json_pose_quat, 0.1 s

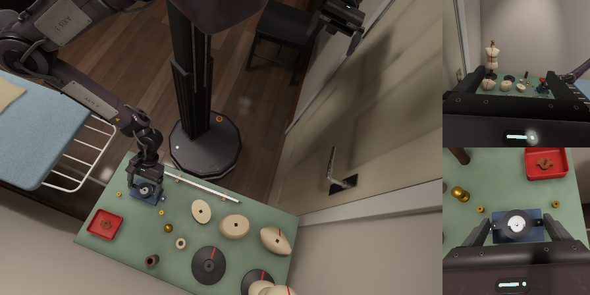R 224 -475 66, 30 -53 -79, -87 -50 0, 95. L 326 150 483, 40 -91 -7, -91 -41 10, 110. Base. Camera 500 -417 886, -26 31 -92, 63 77 8
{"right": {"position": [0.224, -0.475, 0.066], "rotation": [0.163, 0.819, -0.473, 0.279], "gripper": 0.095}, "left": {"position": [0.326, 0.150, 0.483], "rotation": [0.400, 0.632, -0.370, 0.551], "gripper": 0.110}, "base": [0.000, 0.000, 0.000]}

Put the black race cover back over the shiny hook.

{"right": {"position": [0.224, -0.475, 0.061], "gripper": 0.089}, "left": {"rotation": [0.400, 0.631, -0.370, 0.552]}}
